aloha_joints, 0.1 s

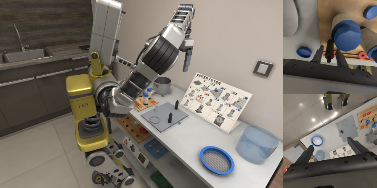R joints 158 30 -124 85 -36 105 -136, 363 -176 515, 0 0 -100, 0 100 0, 110. L joints 95 72 -122 91 -82 77 21, 355 436 58, -26 -3 -97, 9 -100 0, 40. Torso joints 415. Base. Camera -68 -728 767, 36 77 -53, 92 -40 3
[1.666, 1.257, -2.131, 1.580, -1.437, 1.346, 0.361, 0.36, 2.766, 0.528, -2.156, 1.476, -0.625, 1.836, -2.373, 1.00, 0.415, 0.000, 0.000, 0.000]

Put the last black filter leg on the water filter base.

[1.666, 1.257, -2.130, 1.581, -1.437, 1.347, 0.362, 0.00, 2.766, 0.528, -2.156, 1.476, -0.625, 1.836, -2.373, 1.00, 0.415, 0.000, 0.000, 0.000]
